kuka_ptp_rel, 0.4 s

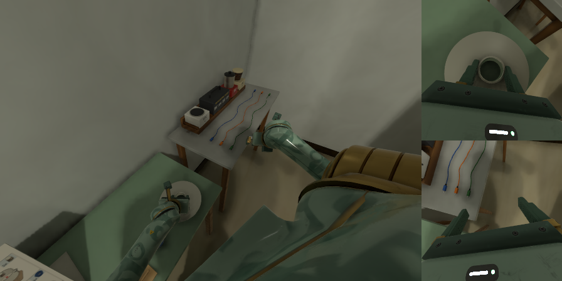R joints -22 39 23 129 49 -102 -97, 336 -512 248, 42 -43 -80, -71 -70 1, 110. L joints 28 -3 -66 68 15 -53 -135, 430 -126 63, 50 -40 -77, -63 -78 0, 55. Torso joints 410. Base. Head -38 45. Camera 107 -50 730, 56 -43 -71, -62 -79 0

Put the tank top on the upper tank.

R: PTP_REL {A1 0.09, A2 0.03, A3 -0.09, A4 -0.15, A5 -0.03, A6 0.07, A7 -0.04}
L: PTP_REL {A1 -8.07, A2 6.47, A3 6.24, A4 25.85, A5 2.61, A6 -21.74, A7 6.04}
L: GRIP(45.2)
